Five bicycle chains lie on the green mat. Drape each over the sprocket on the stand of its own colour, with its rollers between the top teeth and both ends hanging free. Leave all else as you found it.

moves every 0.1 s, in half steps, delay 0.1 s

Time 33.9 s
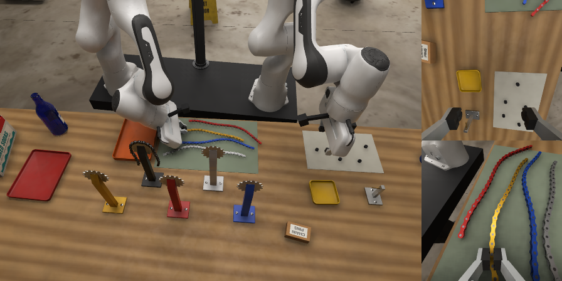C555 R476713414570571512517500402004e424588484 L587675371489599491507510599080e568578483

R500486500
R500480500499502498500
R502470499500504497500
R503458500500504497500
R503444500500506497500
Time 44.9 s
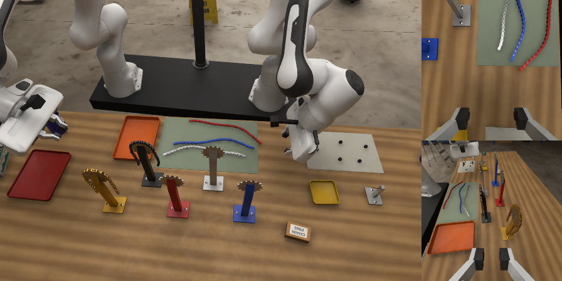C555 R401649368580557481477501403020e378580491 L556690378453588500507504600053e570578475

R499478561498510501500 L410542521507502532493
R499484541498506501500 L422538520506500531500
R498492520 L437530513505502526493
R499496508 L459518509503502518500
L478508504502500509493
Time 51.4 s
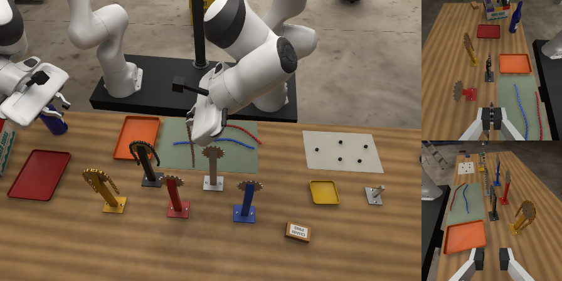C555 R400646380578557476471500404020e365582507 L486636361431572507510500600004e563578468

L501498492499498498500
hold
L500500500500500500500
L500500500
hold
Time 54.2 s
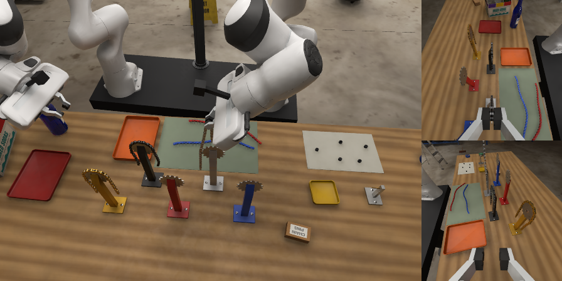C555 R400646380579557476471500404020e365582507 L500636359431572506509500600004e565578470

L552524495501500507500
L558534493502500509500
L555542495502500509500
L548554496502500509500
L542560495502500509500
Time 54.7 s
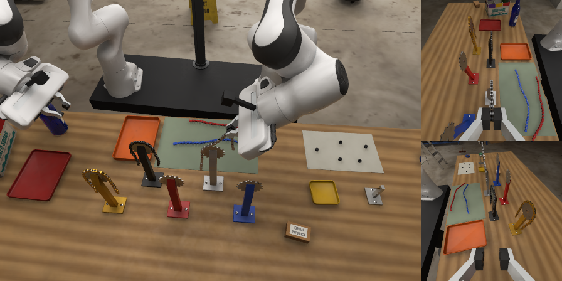C555 R400646380579557476471500404020e364582507 L514646358425566507509500600004e567578468

L529564495502500509500
L519562498502500509500
L508550501
L504532499501498502500
L500514500
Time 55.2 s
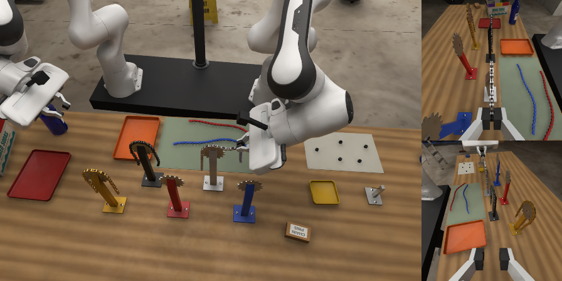C555 R400646380579557476471500404020e365582507 L519661357421561507509500600004e567579462

L500504500500500500500
hold
hold
hold
hold
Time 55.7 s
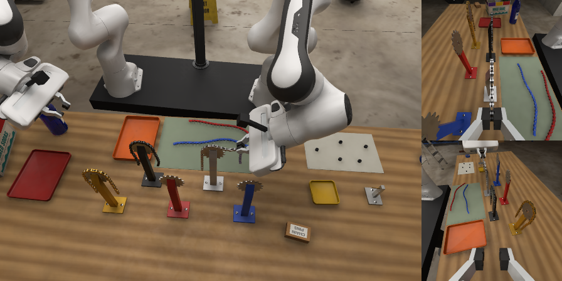C555 R400646380579557476471500404020e364582507 L519661357421561507509500600004e567579462

hold
L500500500498500501516
hold
L500500500500500500500
hold
hold
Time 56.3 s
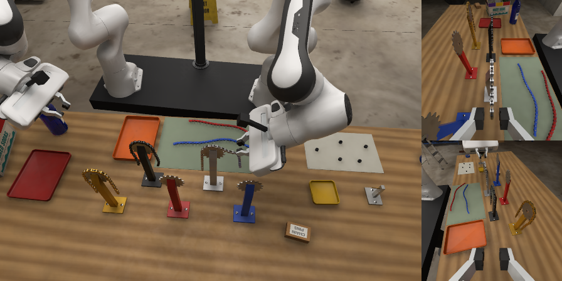C555 R400646380579557476471500404020e364582507 L519661357421561507509500600020e567579462

hold
hold
hold
hold
hold
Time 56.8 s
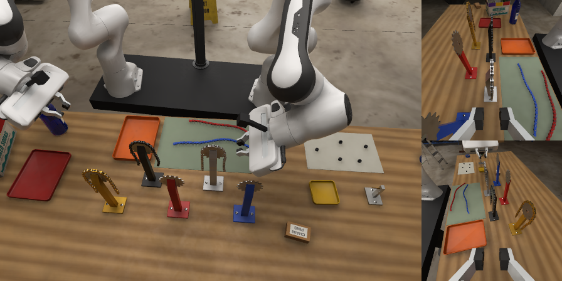C555 R400646380579557476471500404020e364582507 L519661357421561507509500600020e567579462

hold
hold
hold
hold
hold
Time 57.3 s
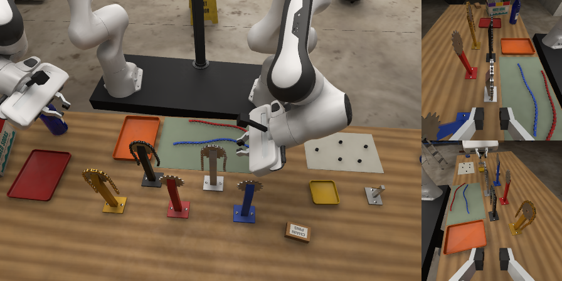C555 R400646380579557476471500404020e364582507 L519661357421561507509500600020e567579462

hold
hold
hold
hold
L504498512
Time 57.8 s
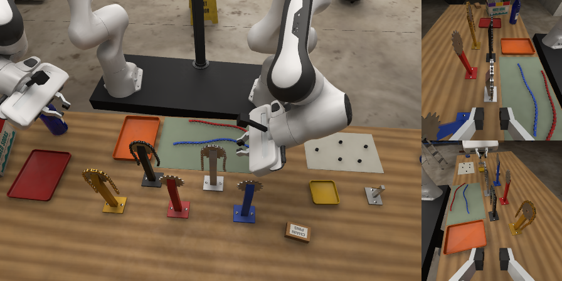C555 R400646380579557476471500404020e364582507 L519661357421561507509500600020e567579462

L508498527499502498500
L515496549500504497500
L521498570500504497500
L529498586499504496500
L532504594499506493500
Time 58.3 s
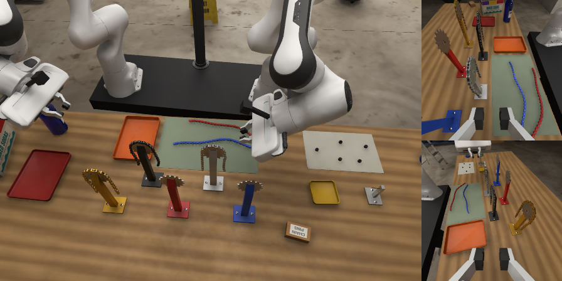C555 R400646380579557476471500404020e365582507 L524661372422563509512501599020e569578476

L534524580499508493500
L535548564499508493500
L536574543501506494500
L536590527501506494500
L538600519501508492500
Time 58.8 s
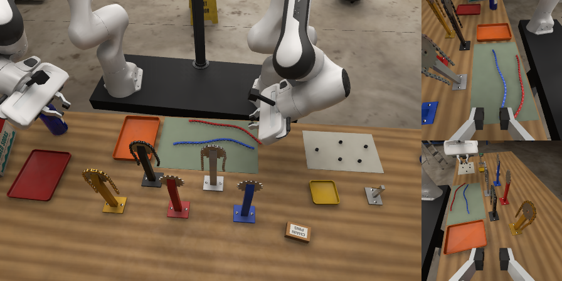C555 R400646380579557476471500404020e364582507 L533676388426567513518501598020e571578483

L536600517499506493500
L532592515499506493500
L530578512
L520554510499502496500
L512532506500502497500
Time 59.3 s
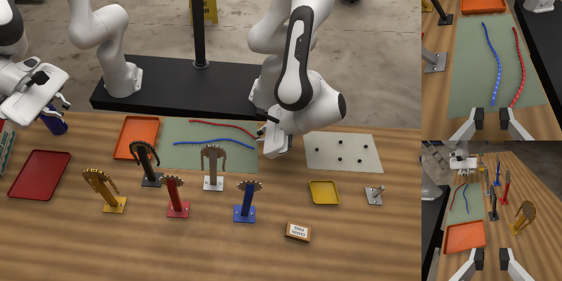C555 R400646380578557476471500404020e364582507 L542698392430570516522500597020e570578469

L504514502
L503506500
hold
hold
L488504504
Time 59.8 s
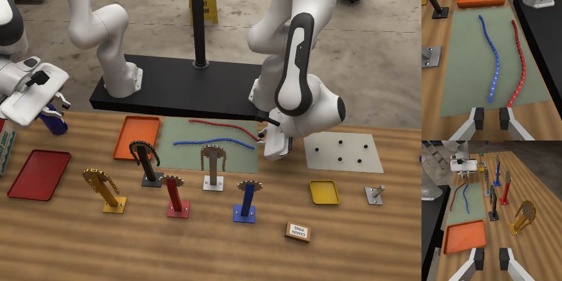C555 R400646380579557476471500404020e364582507 L542700392431570517523500597020e570578467

L473508511
L450516521
L434524529499500498500
L428528531
L434530529
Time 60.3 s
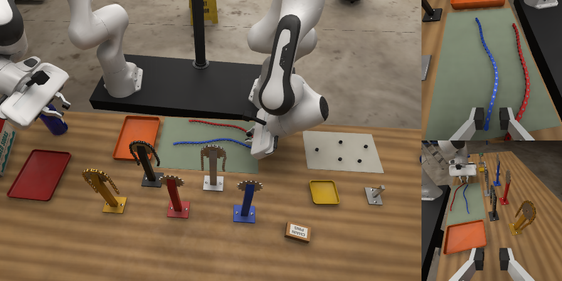C555 R400646380579557476471500404020e364582507 L528705398431571516523500597020e567579467

L453530518
L473530511
L489524506
L497516502
L500510500
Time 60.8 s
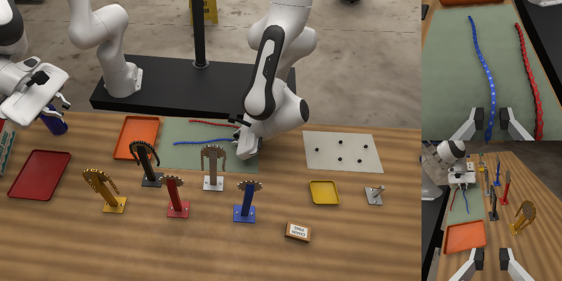C555 R400646380578557476471500404020e364582507 L521712401431571516523500597020e564580461

L500506500
L500504500
hold
hold
L500500500500500500493
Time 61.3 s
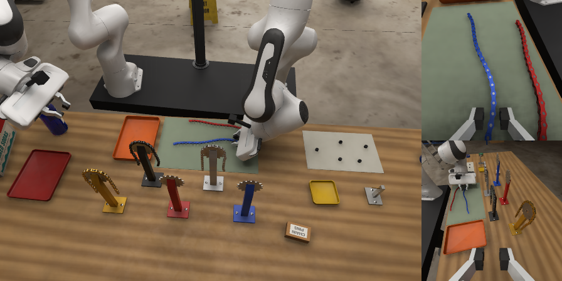C555 R400646380579557476471500404020e364582507 L521713401431571516523500597020e564580460

hold
hold
hold
L500500500500500500495
hold
L500500500500500500497
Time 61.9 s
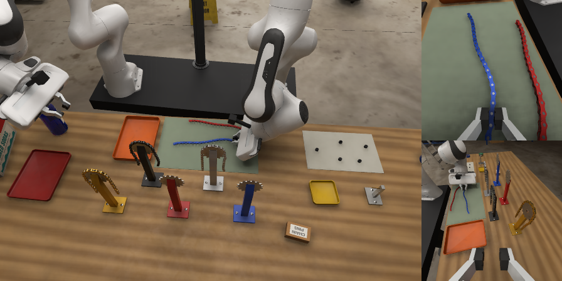C555 R400646380579557476471500404020e364582507 L521713401431571516523500597007e564580460

hold
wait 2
L500496500500500500497
L500494500
L499488498
L500480497501498502500
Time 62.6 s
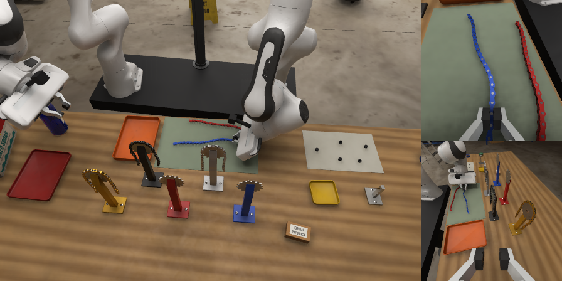C555 R400646380579557476471500404020e364582507 L521712401431571516523500597004e564580461

L499470496
L499460496500498503500
L497448492500498503500
L498436491501496504500
L497424487502496506500
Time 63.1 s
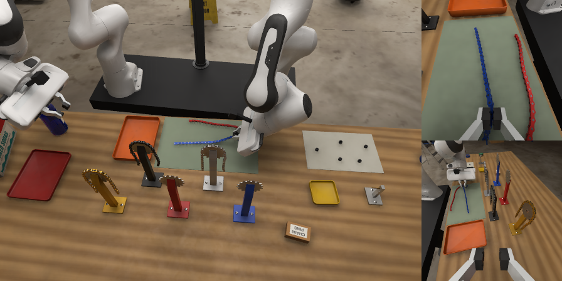C555 R400646380579557476471500404020e364582507 L521701399430570515521500598004e567578473

L496416485501496507500
L495410484501494507500
L495406481501494507500
L499404476501494507500
L500406470502494509500
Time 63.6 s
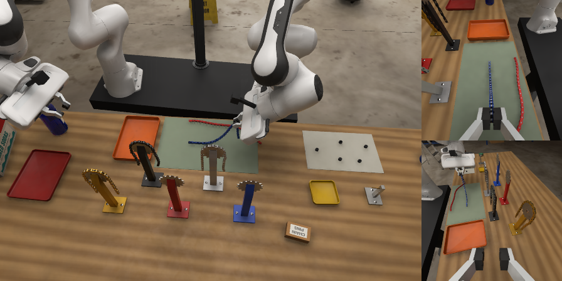C555 R400646380579557476471500404020e364582507 L520677394425565511515500599004e571578490

L500408467502496509500
L502412460501496507500
L505418451
L507424444500496503500
L507434437
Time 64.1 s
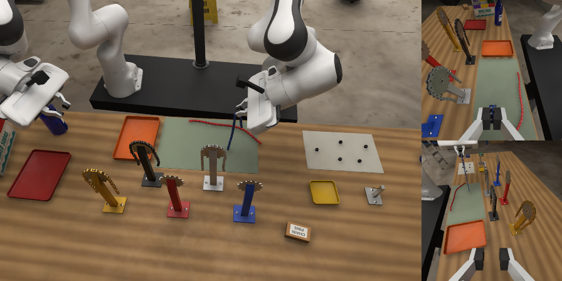C555 R400646380578557476471500404020e364582507 L521653383421561508511500599004e571579490

L504442431
L498452423500500497500
L495460418499500496500
L489470417498498494500
L485480415498498494500
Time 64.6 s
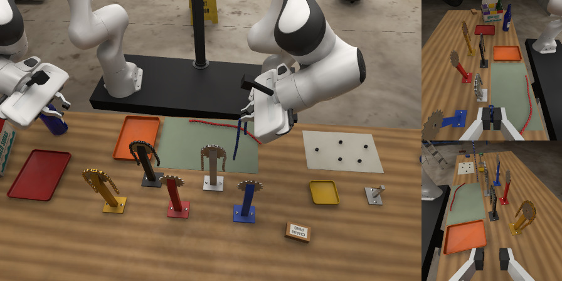C555 R400646380578557476471500404020e364582507 L521639363423563508510500600004e569578474

L477484419498500491500
L476490423498500491500
L473494430498498494500
L474498437498498494500
L475500448498500494500
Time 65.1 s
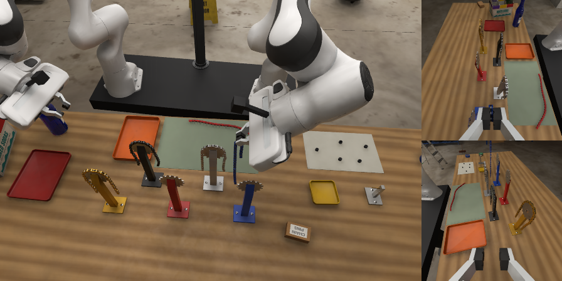C555 R400646380578557476471500404020e364582507 L515635342428569507509500600004e566581455

L479500460499500496500
L486500473499498498500
L488500481499498498500
L491500489499500498500
L495500494
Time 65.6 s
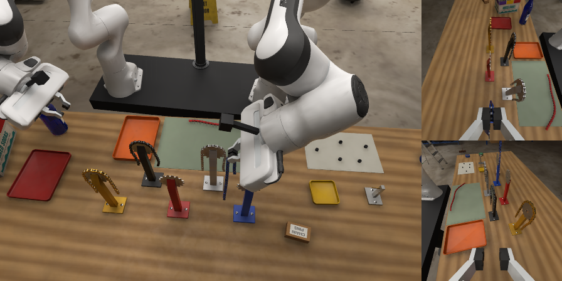C555 R400646380578557476471500404020e364582507 L510635333431572506509500600004e564584448

L499500496
hold
hold
hold
hold
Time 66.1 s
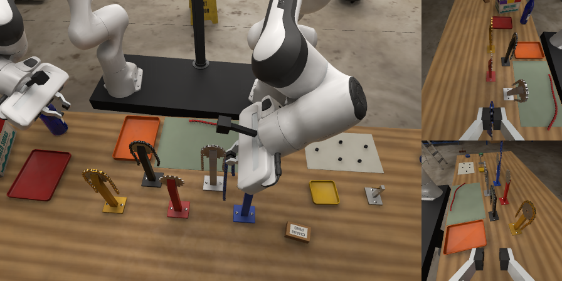C555 R400646380579557476471500404020e364582507 L510635333431572507509500600004e564584447

hold
hold
L503500500
L507500499
L510500500
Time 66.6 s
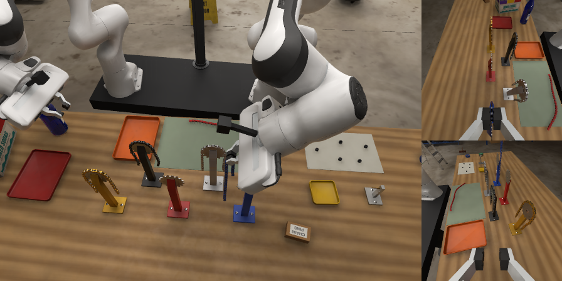C555 R400646380579557476471500404020e364582507 L511635333431572506509500600004e564584447

L510498500
L512498499
L516500498
L517500499
L517500499
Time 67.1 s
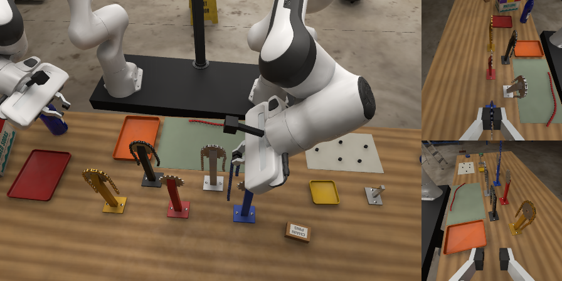C555 R400646380579557476471500404020e364582507 L514635332431572507509500600004e564584448

L519498498
L519500498
L519500498
L519502498
L520502497
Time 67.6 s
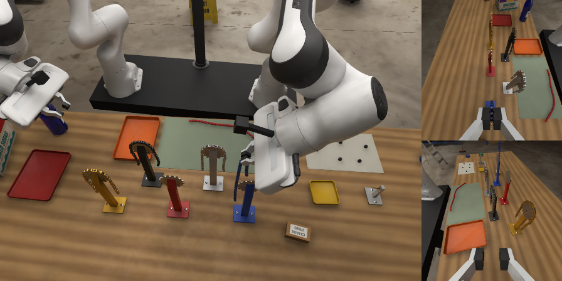C555 R400646380579557476471500404020e364582507 L519635332431572506509500600004e565584447

L526506498
L533508497501500502500
L546516494501500504500
L554526494501500507500
L558538496500500510500
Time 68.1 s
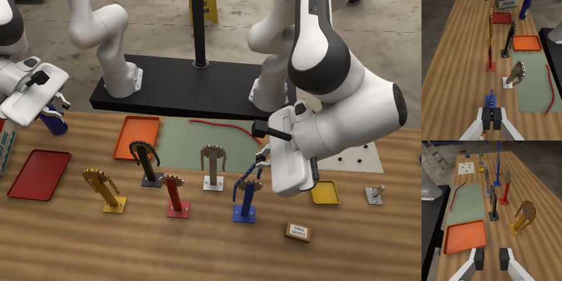C555 R400646380579557476471500404020e364582507 L530639331429570507509500600004e568584446

L556546494501500512500
L549554495503500510500
L538562496503498510500
L526566498501498512500
L517564499500500510500
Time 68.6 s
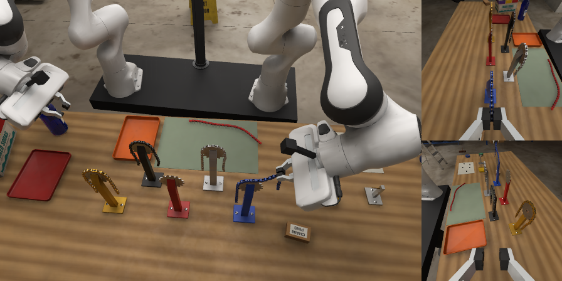C555 R400646380579557476471500404020e364582507 L542654330422562507509500600004e571587440

L507550499
L503530500
L500512500
hold
hold
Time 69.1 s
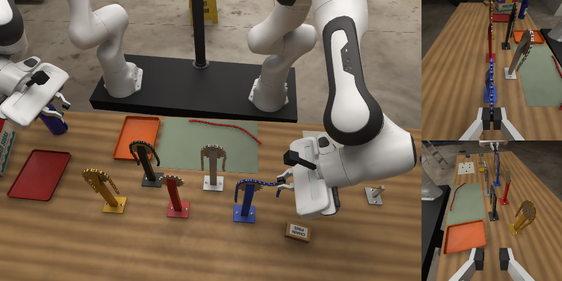C555 R400646380579557476471500404020e364582507 L543662330420560507509500600004e571589438

hold
hold
L500500500501500502516
hold
L500502500500500500500
